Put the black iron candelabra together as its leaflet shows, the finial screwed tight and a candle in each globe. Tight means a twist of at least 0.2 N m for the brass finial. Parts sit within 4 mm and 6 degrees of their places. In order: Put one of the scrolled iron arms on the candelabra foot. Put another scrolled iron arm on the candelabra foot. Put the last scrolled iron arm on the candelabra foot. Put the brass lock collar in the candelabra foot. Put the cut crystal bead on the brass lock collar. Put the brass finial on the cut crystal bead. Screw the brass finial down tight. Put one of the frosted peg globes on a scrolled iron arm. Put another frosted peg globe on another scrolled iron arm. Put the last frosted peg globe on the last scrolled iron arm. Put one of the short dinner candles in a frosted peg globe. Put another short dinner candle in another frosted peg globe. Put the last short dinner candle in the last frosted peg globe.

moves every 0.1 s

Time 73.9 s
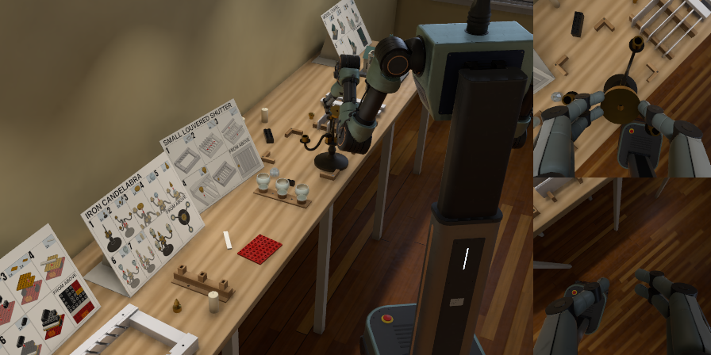C532 R688781837494593535590490541034t500474646i512526647m488525646e695771753 L559787830491593534597499525045t500530645i512469646m488467646e564768741

B468514483
B474512486
B481508490
B488505493
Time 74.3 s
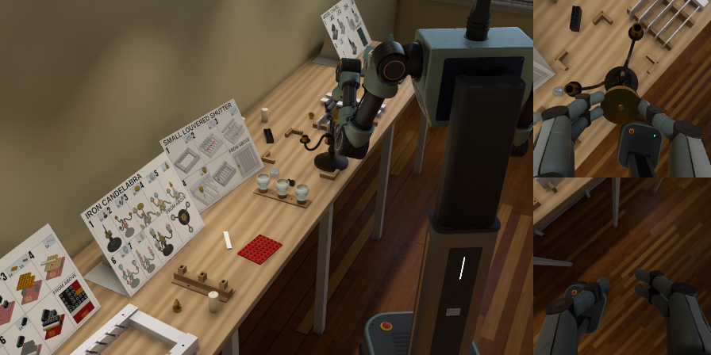C532 R689782825496593535592490538034t500474646i512526647m488525646e692771739 L559788823493594535598499522045t500530645i512469646m488467646e561768733

hold
hold
hold
hold
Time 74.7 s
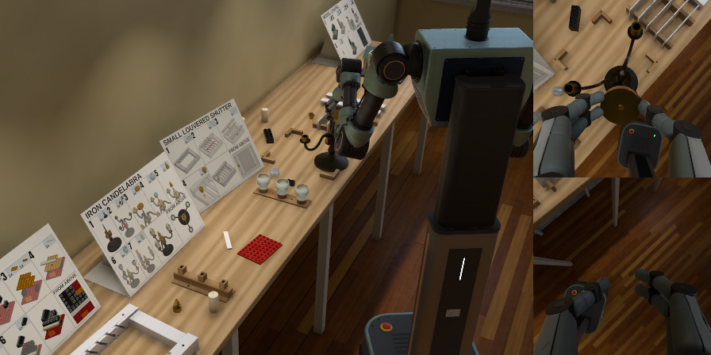C532 R690782825496594535592490538034t500474646i512526647m488525646e692771738 L560788823493594535598500522045t500530645i512469646m488467646e560768732

hold
hold
hold
hold
